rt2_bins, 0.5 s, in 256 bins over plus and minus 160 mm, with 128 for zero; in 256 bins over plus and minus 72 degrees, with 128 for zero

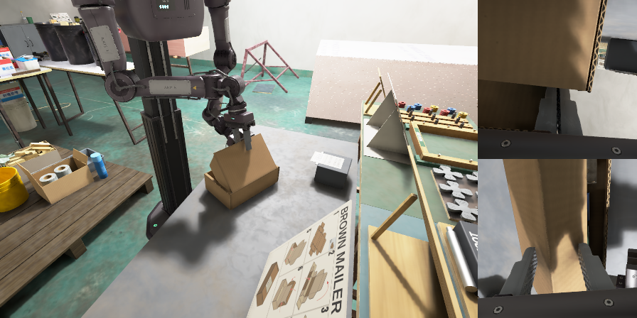R 429 30 159, 26 -2 -97, -96 6 -26, 45. L 428 110 95, 98 -2 -20, 1 100 -5, 2. Base. Camera 951 -504 605, -59 58 -56, 70 71 0

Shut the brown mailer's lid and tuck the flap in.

0 128 128 128 128 128 128 148 128 128 128 128 129 128 208 128 128 128
